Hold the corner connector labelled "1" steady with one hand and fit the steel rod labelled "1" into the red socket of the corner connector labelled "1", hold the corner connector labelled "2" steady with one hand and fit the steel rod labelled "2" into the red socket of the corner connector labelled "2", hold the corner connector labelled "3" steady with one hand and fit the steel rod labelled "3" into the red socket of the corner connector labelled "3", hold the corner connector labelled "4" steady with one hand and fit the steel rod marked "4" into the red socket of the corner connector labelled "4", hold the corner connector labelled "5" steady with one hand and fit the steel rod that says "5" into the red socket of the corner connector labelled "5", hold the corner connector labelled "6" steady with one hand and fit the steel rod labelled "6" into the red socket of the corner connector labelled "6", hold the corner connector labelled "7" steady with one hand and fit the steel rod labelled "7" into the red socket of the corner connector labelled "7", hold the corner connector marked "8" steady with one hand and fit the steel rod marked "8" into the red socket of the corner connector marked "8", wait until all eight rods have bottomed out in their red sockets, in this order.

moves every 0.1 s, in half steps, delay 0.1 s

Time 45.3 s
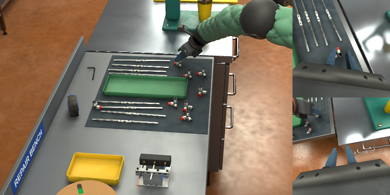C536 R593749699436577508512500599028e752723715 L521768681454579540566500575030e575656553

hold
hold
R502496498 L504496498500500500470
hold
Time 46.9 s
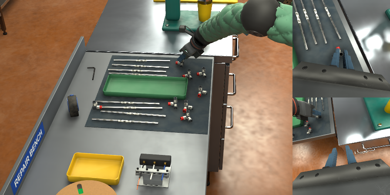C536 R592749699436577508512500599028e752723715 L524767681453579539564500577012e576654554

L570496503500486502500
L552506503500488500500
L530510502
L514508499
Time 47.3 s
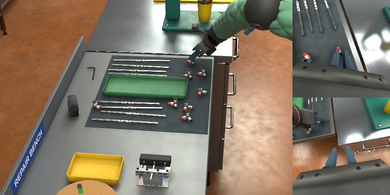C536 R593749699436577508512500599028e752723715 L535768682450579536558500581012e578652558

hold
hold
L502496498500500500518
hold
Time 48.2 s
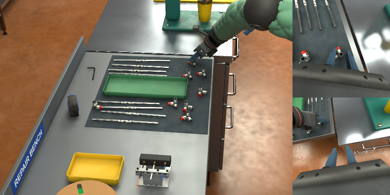C536 R593749699436577508512500599028e752723715 L535769682450579536558500581030e578652557

L510470493
L513442485
L518418473
L520402463
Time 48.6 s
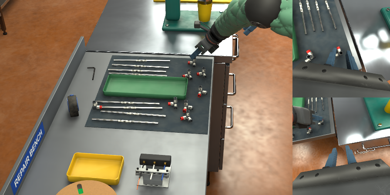C536 R592749699436577508512500599028e752723715 L537761680450579536558500581030e578648555

L519402453
L517412453
L511436461
L508462475
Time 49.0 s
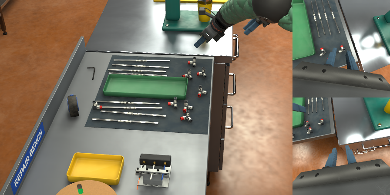C536 R593748699436577508512500599028e752723715 L540742670450579536559500581030e580636539

hold
hold
R504496500 L502496500
hold
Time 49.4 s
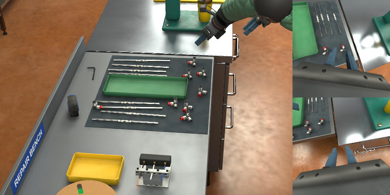C536 R592749699436577508512500599028e752723715 L540741669450579536558500581030e580635537

hold
L502492496
L495490490498498502500
R502498500 L489484485
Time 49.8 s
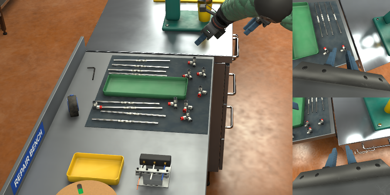C536 R593748699436577508512500599028e752723715 L540740668450579535558500581030e580635536

L485480479500498504500
L478474471500498504500
L474470464498496504500
L467464458498496504500
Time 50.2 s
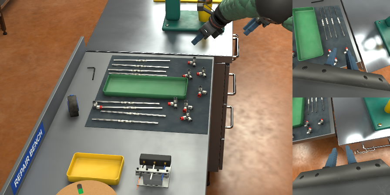C536 R593749699436577508512500599028e752723715 L535735663447578534557502582030e580633531

L465464452498496506500
L462460446500494506500
L458458441500494506500
L455454433498494506500
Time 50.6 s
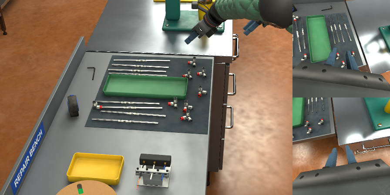C536 R593749699436577508512500599028e752723715 L528729654444576532554504584030e580632523

L455454427498492506500
L457454423498492506500
R504496500 L457458419498492506500
L458458415498492506500
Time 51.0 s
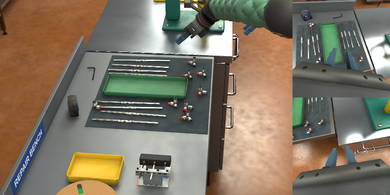C536 R593749699436577508512500599028e752723715 L518720638439574529550507587030e581631509

L460460412498492504500
L462462408498492504500
L466466406498492504500
L470472406498492504500
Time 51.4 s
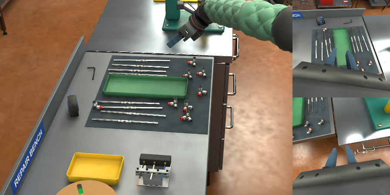C536 R593749699436577508512500599028e752724715 L508713618435572525544509589030e583634488

L474478408498494502500
L476482409498494500500
L480488413498494500500
L487492419498494500500e501544448
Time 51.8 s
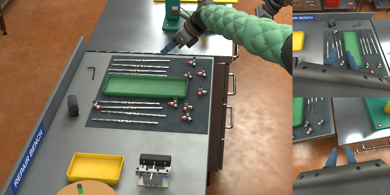C536 R593748699436577508512500599028e752724715 L503710601434572522541510591030e585639475

L491500420500496498500e500552446
L495506428500496498500e501552452
L498510434500498496500
L502512442
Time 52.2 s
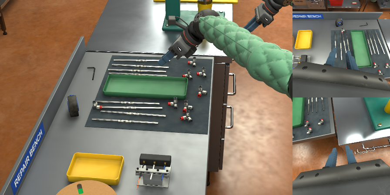C536 R593749699436577508512500599028e752723715 L500712584435573520539509592030e586654457

L507516449500500496500
L511520457500500496500
L514524465500502494500
L518524471502502494500
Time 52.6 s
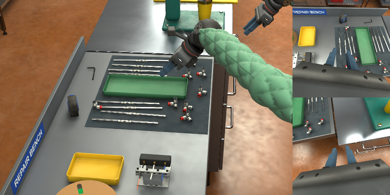C536 R593749699436577508512500599028e752724715 L501716576437575521540508591030e588668448

L521526479502504496500
L523524488502506496500
L526524498500508496500e494534500
L528522506500508496500e488566503
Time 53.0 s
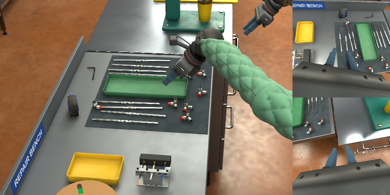C536 R593749699436577508512500599028e752724715 L505722574441577524544506590030e589674445

L527524510502508496500e484596505
L525520512502510496500e485596509
L527518516502510498500e483598513
L530516522502510498500e483610517
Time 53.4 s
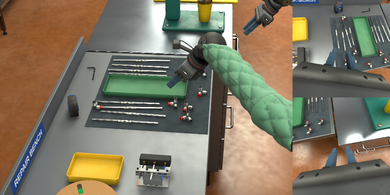C536 R593749699436577508512500599028e752724715 L509727578445579528549504587030e587684445

L530510526502510498500e481612521
L528508528502510498500e482612527
L526506530502508498500
L524506530502508500500
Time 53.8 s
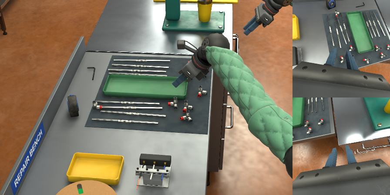C536 R593749699436577508512500599028e752724715 L514730584448579533555502583030e585698447

L522504529502508500500
L522500525502508500500
L522498523502508500500
L519498519502506500500
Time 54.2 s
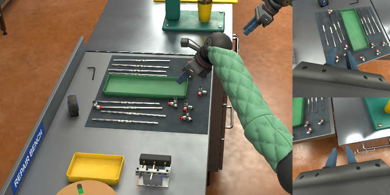C536 R593749699436577508512500599028e752724715 L518731590451579536560500580030e584709451

L515496517500504500500e490546529
L513498513500504500500e492542527
L511496509e493532520
L508498505502502500500e495530518
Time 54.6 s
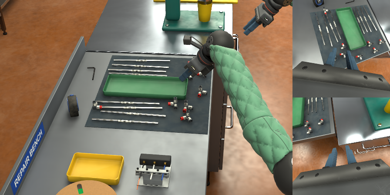C536 R593749699436577508512500599028e752723715 L520731594452579538562500578030e583712454

hold
hold
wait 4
L502496496
hold
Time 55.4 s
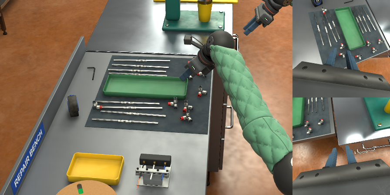C536 R593749699436577508512500599028e752723715 L521731594452579539562500578030e583712454

hold
hold
R486498495
R463500488
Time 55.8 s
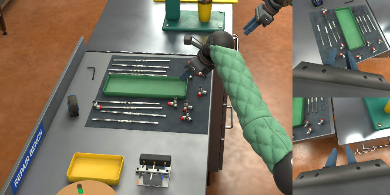C536 R592749699436577508512500599028e751723714 L520731594452579539562500578030e583712454

R432502478 L502498496
R412504472 L502498496
R400508469
R398510469
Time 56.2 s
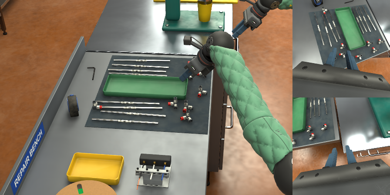C536 R577750695437577507512500599028e739723709 L520732594452579539562500578030e583712453

R398512469
R400514469502502502500
R400518469
R398522469 L504496500
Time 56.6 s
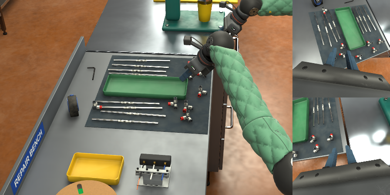C536 R553754688437577508512500599028e714722694 L520731594452579539562500578030e583712453

R402524470
R408526470 L504496500
R428520477
R455512485 L504494498
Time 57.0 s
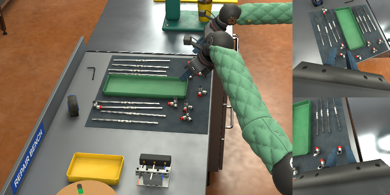C536 R533760682437577508512500599028e696720676 L520732594452579539562500578030e583712454

R480502493
hold
hold
hold
